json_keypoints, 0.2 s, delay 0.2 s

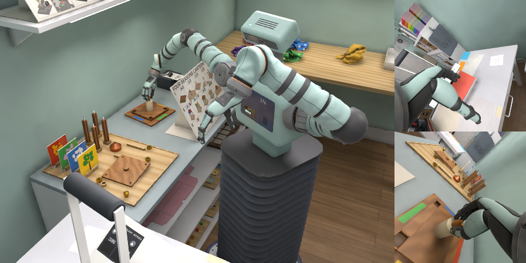R 199 -703 102, 7 1 -100, 94 33 7, 17, tips 12 24 105, 19 53 105, 4 55 105. L 471 259 512, 0 0 -100, -100 0 0, 81, tips 13 10 103, 18 -89 104, 3 -90 105. Base. Camera 950 887 1036, -46 -69 -55, -83 55 0
{"right": {"points": [191.2, -704.3, 221.5, 181.7, -709.2, 100.6, 216.5, -696.9, 103.0], "thumb": [11.7, 24.3, 104.5], "index": [19.3, 53.1, 105.1], "middle": [4.3, 54.7, 105.5]}, "left": {"points": [470.3, 259.4, 631.8, 420.2, 259.3, 511.7, 520.8, 259.3, 511.9], "thumb": [12.7, 10.3, 103.3], "index": [17.8, -89.0, 104.3], "middle": [3.4, -89.5, 105.2]}, "base": [0.0, 0.0, 0.000]}

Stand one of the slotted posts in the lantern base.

{"right": {"points": [191.6, -703.9, 229.6, 180.2, -709.4, 108.5, 218.8, -695.6, 111.2], "thumb": [12.6, 20.9, 104.5], "index": [20.0, 57.5, 105.2], "middle": [5.2, 58.2, 105.5]}, "left": {"points": [470.3, 259.5, 631.7, 420.2, 259.5, 511.6, 520.8, 259.5, 511.8]}, "base": [0.1, 0.0, 0.000]}
